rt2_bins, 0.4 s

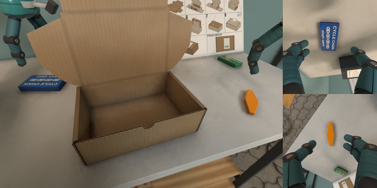R 415 -349 898, 1 -1 -100, 59 81 -1, 66, tips 0 -42 146, 12 41 147, -12 41 147. L 605 230 899, 1 15 -99, -99 15 1, 101, tips 0 60 146, 12 -58 147, -12 -58 147. Base. Head -8 39. Camera 193 -12 1045, 77 -11 -63, -14 -99 0

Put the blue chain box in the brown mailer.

0 128 128 128 128 128 128 122 128 128 128 128 128 128 128 128 128 129 128 123 128 127 130 51 128 128 128 128 128 128 128 128 128 128 128 128 128 128
